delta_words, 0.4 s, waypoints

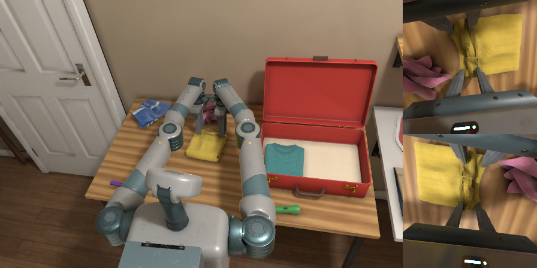R -32 1258 1220, -5 98 -18, 28 19 94, 38. L -152 1257 1249, -6 98 -18, -28 -19 -94, 38. Base. Camera 2050, -8 72 69, 99 11 0

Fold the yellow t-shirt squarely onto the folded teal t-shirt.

R right 1 up 1 away 6 tipaway 2 tipright 1 L right 1 up 1 away 6 tipaway 2 tipright 1
